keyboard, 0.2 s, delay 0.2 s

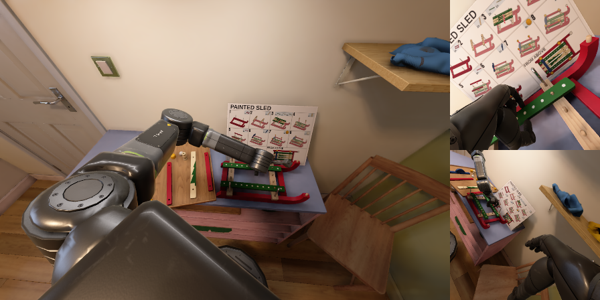R 599 249 90, 0 100 0, -35 0 94, 96, tips 15 -12 123, 21 106 124, 4 106 125, -13 107 122, -28 104 102. L 145 605 412, -1 100 0, -11 0 -99, 16, tips 18 -25 107, 18 -67 108, 6 -45 63, -10 -41 56, -22 -42 51. Base. Head 34 49. Camera 659, 0 75 66, 100 0 0

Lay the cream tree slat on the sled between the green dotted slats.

L> r8 s1 z4 middle 0 0 4 ring 0 0 1 little 0 0 2
